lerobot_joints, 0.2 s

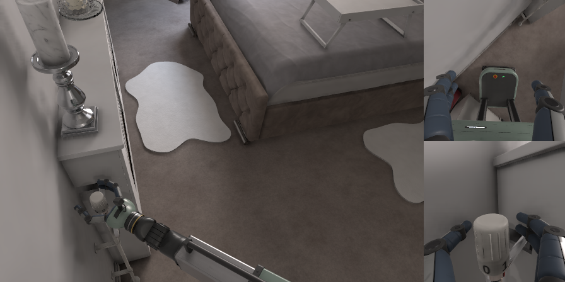R joints 6 72 176 -15 19 104, 857 -236 775, 100 -2 1, -2 -100 0, 77, tips 0 -49 146, 12 46 147, -12 45 146. L joints -13 116 65 0 -115 103, 479 74 927, 1 0 -100, 0 -100 0, 126, tips 0 75 145, 12 -74 147, -12 -74 147. Torso joints 452. Camera 347 34 1612, 28 -59 -76, -88 -47 5
{"right_j1.pos": 6.2, "right_j2.pos": 71.7, "right_j3.pos": 176.5, "right_j4.pos": -15.0, "right_j5.pos": 19.3, "right_j6.pos": 104.3, "right_grip.pos": 61, "right_thumb_x.pos": 0.0, "right_thumb_y.pos": -48.9, "right_thumb_z.pos": 145.6, "right_index_x.pos": 11.5, "right_index_y.pos": 45.9, "right_index_z.pos": 146.6, "right_middle_x.pos": -11.5, "right_middle_y.pos": 45.3, "right_middle_z.pos": 146.4, "left_j1.pos": -12.7, "left_j2.pos": 115.6, "left_j3.pos": 65.4, "left_j4.pos": -0.1, "left_j5.pos": -115.2, "left_j6.pos": 102.7, "left_grip.pos": 100, "left_thumb_x.pos": 0.0, "left_thumb_y.pos": 75.2, "left_thumb_z.pos": 145.4, "left_index_x.pos": 11.5, "left_index_y.pos": -74.1, "left_index_z.pos": 146.5, "left_middle_x.pos": -11.5, "left_middle_y.pos": -74.1, "left_middle_z.pos": 146.5, "t1.pos": 451.7}

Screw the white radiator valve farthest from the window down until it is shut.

{"right_j1.pos": 2.6, "right_j2.pos": 71.6, "right_j3.pos": 177.5, "right_j4.pos": 24.1, "right_j5.pos": 20.4, "right_j6.pos": 67.3, "right_grip.pos": 59, "right_thumb_x.pos": 0.0, "right_thumb_y.pos": -49.9, "right_thumb_z.pos": 145.6, "right_index_x.pos": 11.5, "right_index_y.pos": 43.9, "right_index_z.pos": 146.6, "right_middle_x.pos": -11.5, "right_middle_y.pos": 44.3, "right_middle_z.pos": 146.4, "left_j1.pos": -12.7, "left_j2.pos": 115.6, "left_j3.pos": 65.3, "left_j4.pos": 0.0, "left_j5.pos": -115.2, "left_j6.pos": 102.7, "left_grip.pos": 100, "left_thumb_x.pos": 0.0, "left_thumb_y.pos": 75.2, "left_thumb_z.pos": 145.4, "left_index_x.pos": 11.5, "left_index_y.pos": -74.1, "left_index_z.pos": 146.5, "left_middle_x.pos": -11.5, "left_middle_y.pos": -74.1, "left_middle_z.pos": 146.5, "t1.pos": 451.7}
